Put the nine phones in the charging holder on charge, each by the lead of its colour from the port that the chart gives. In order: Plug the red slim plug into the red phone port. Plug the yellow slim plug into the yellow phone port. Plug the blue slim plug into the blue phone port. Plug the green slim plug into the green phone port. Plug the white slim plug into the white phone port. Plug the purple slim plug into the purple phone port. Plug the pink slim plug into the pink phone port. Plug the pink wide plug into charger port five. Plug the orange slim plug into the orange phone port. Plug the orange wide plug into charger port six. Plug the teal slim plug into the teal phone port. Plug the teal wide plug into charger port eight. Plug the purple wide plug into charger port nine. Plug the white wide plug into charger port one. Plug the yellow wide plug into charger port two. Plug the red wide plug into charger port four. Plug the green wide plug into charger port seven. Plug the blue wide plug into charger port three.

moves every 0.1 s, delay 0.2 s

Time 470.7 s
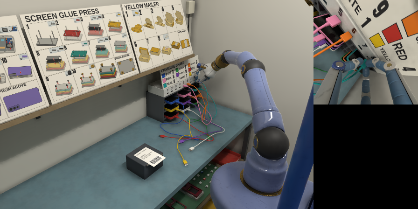C526 R562642622446569548538470587009t500485646i506503641m487508646e600589511

hold
hold
hold
hold
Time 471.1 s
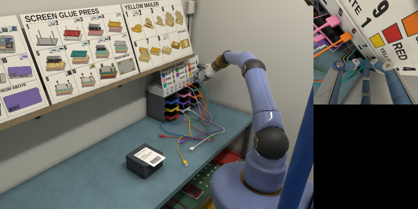C526 R562642622446569548538470587007t500485645i504502640m487509645e600589511

R498500501
R499500499
R499500498
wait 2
R498499500
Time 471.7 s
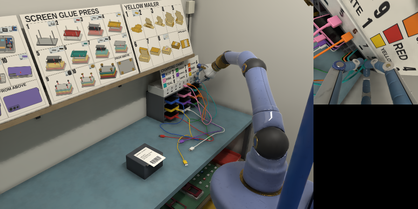C526 R562642622446569548538469587007t500486645i504502640m488510646e600587511

R497500501501500502500
R497500502503500503500
R497501502504500504500
R495501502505500505500
